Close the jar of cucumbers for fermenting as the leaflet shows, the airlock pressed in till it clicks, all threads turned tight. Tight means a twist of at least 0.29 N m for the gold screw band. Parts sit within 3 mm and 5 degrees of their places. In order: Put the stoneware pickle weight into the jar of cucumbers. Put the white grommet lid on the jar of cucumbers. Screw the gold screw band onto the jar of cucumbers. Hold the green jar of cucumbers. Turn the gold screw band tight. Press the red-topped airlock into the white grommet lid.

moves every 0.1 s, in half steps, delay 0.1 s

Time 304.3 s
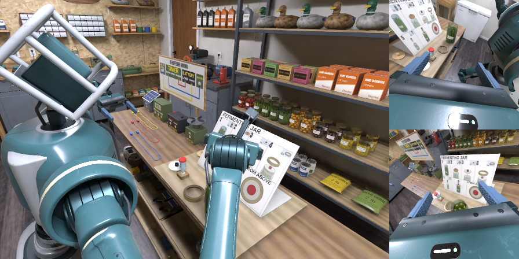C526 R532577381523537590594514470110e501596271 L431594467571537440436499423110e345626476

hold
R500496500 L500496500
R500482500e500484500 L500482500e500484500
R500466500e500466500 L500466500e500466500
R500452500e500452500 L500452500e501454502
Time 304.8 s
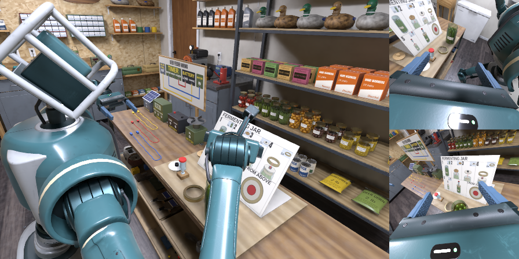C526 R532573381523537590594514470110e501592271 L431590467571537440436499423110e345623476

R500446500e502444499 L500446500e502448506
R500450500e500448500 L500450500e501450504
R500456500e500454500 L500456500e500456500
R500458500e500458500 L500458500e499458498
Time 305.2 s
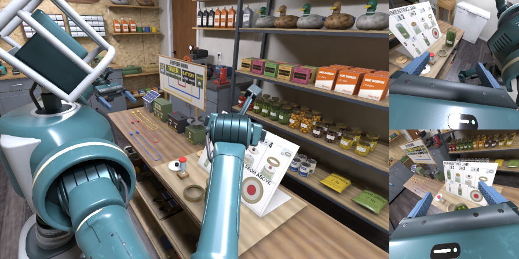C526 R532562381523537590594514470110e501582271 L431579467571537440436499423110e345612477

R500456500e500456500 L500456500e500458500
R500458500e500458500 L500458500e500458500
R500464500e500464500 L500464500e499462496
R500476500e498478501 L500476500e499470491
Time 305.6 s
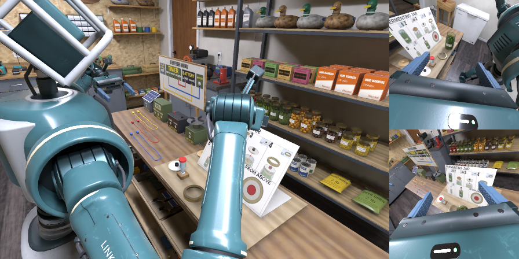C526 R532554381523537590594514470110e501573271 L431571467571537440436499423110e345604477

hold
hold
hold
hold
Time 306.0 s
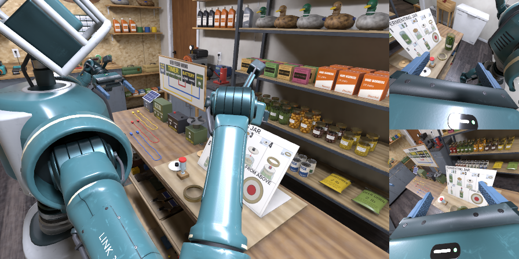C526 R532553382523537590594514470110e501572271 L431570467571537440436499423110e345602476

hold
B500500497
B500500486
B500500469
B500500452
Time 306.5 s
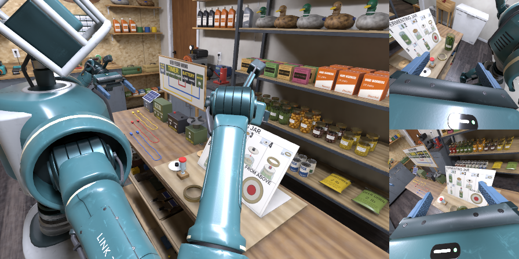C526 R532552379525537589594514468110e497572267 L433569467569537438434499425110e350602479

B500500440
B500500435
B500500436
B500500443
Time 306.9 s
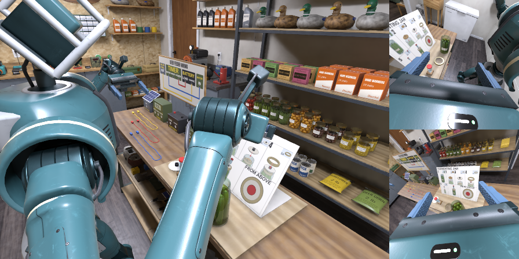C526 R531552358540537584587514452110e476572254 L449569462558537427422499437110e370602488

B500500455
B500500473
hold
hold
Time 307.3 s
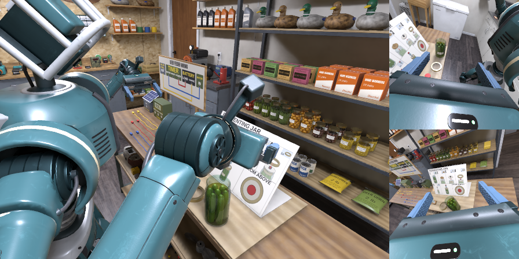C526 R529552344549537579581514443110e465572248 L459569457549537421415499447110e380602491

hold
hold
hold
R501528512501492497500 L518528517505490504460
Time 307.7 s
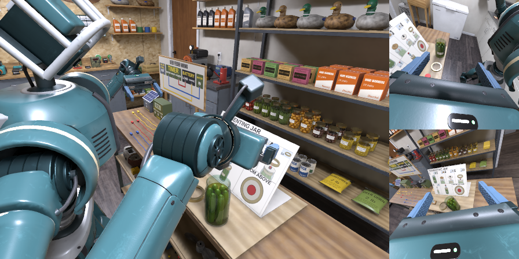C526 R529552345549537579581514443110e466572249 L459569457549537422416499446110e380602491

R500558524502484496500 L540556534513480508460
R499584534504480495500 L556576547516474513460
R498592537504478492500 L560584554520472515460
R500596539504476492500 L561590558518468517460
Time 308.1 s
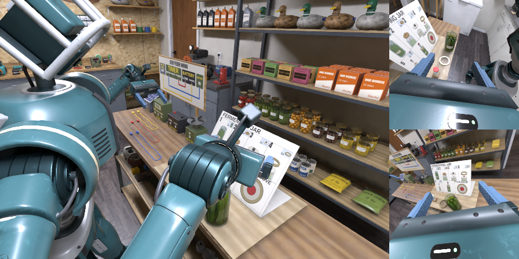C526 R529568351539534586588512455110e465581250 L469584466558549435426499433079e378601491

R500598539504474492500 L562592560518468517462
R500598539506474494500 L562592560518468519500e498468518
R500596539506474494500 L562590560518466519500
R500598539506476494500 L559590559516466520500
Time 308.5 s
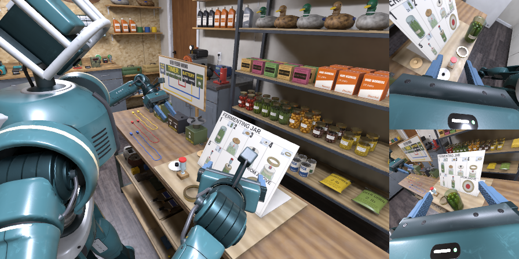C526 R529588359524529593596509472110e466595256 L481603478562564455443499418043e378595494

R498596537506476494500 L558588557513468520500
R497590536504476495500 L554580555513470520500
R498582533504478495500 L551572550511472519500
R497574528504482495500 L544566548508474516500e548442533
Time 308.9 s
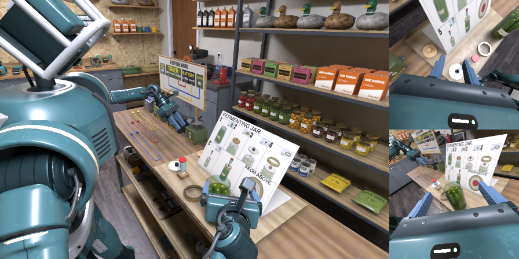C526 R529607366509524597599506489110e467610267 L493620488559576474460499408041e386583502

R498566526504484495500 L536560546507474514500e548496514
R498562523504484495500 L533554543507476514500e548550496
R500566524503484498500 L537558540506476516500e557570488
R500578529505480497500 L544572548503474519500
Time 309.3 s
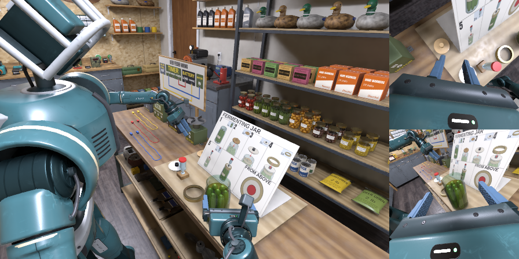C526 R529621371498521598600503501110e468618276 L501633497553583487476500403041e396589503

R498586533505478497500 L551580547503470522500
R497580531505480497500 L558576536503470522500
R498560523503486498500 L554568519505472521500
R498532511 L539556508504478517500
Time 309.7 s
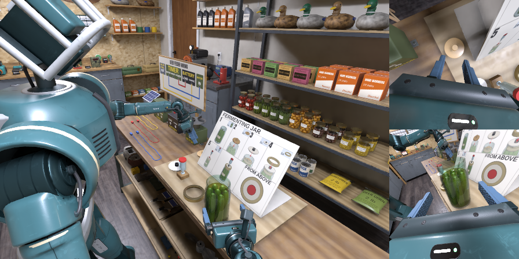C526 R528637377485517597599500515110e471624287 L512648504541591498496499400041e415601498

R499508503500498500500 L523544502502484511500
L508522502501492504500
hold
hold
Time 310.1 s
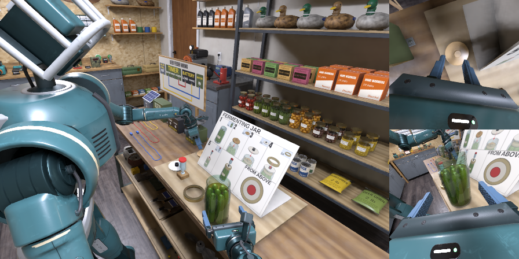C526 R528638378484517597599500516110e471625288 L515654504536593501503500400041e421604495

L500500500
L503504498
L513516491
L520524487
L518530490
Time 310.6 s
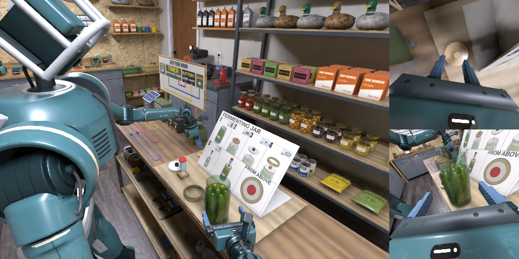C526 R528638378484517597599500516110e471625287 L517656503537593501503500400041e423605494

L514530496
L512526499
L507518500
L503508501
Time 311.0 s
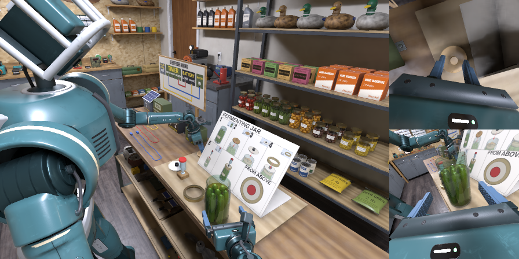C526 R528638378484517597599500516110e471625287 L520662502536593501503500400041e425607492

hold
L500500500500500500460
L500500500500500500460
L500500500500500500463
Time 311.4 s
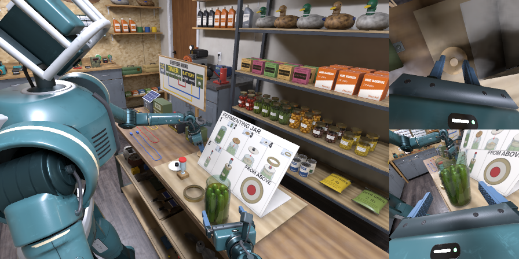C526 R528638378484517597599500516110e471625287 L520662502536593501503500400033e425607492

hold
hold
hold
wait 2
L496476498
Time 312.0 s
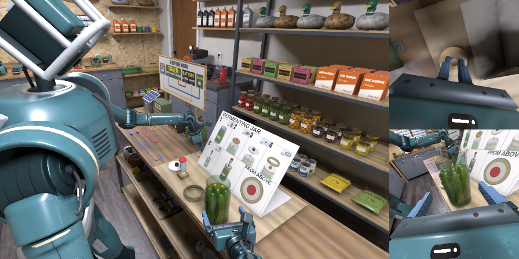C526 R528638378484517597599500516110e471625287 L520662502537593501503500400019e425607492

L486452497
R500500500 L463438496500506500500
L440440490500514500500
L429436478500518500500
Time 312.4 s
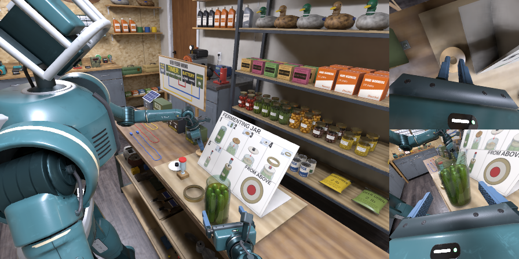C526 R528638378484517597599500516110e471625288 L515653501537593500500500400017e418603497

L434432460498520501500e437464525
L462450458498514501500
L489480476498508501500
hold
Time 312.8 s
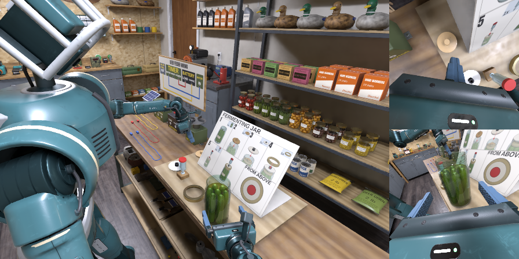C526 R528638378484517597599500516110e471624288 L504641495537593496489500401000e409598500

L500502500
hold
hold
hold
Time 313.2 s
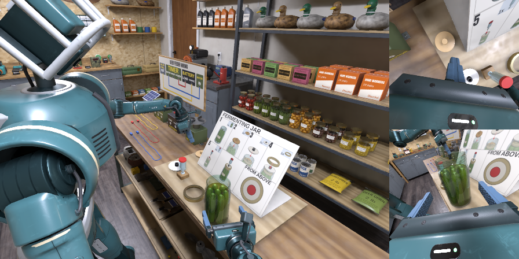C526 R528638378484517597599500516110e471624288 L504641494536593495488500401000e409598500

L513516508500494500540
L524534518500488500540
L537548526500482500538
L542552530500480500500
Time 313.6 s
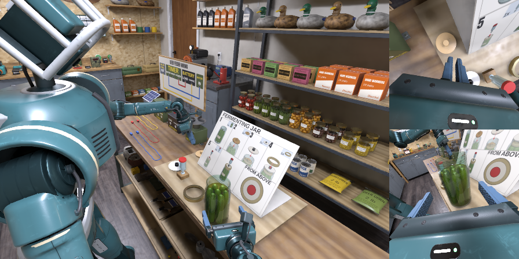C526 R528638378484517597599500516110e471624288 L507646497536593497494499400017e414601498

L536548524501482502500
L527536518502488499500
L514520510502492499500
L506506506
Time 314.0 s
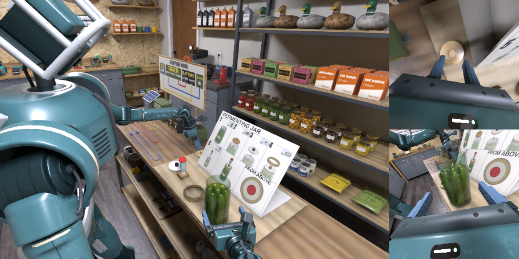C526 R528638378484517597599500516110e471624288 L514655501536593502505500400042e420605495

L503500501500500500500
L500500500
hold
L500502500
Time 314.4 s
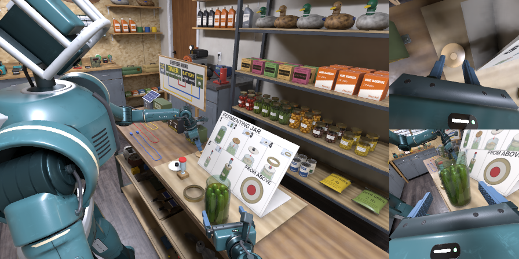C526 R528638378484517597599500516110e471624288 L515655502536593502505500400042e420605494

L507516503
L514532503
L516536502
L512530499
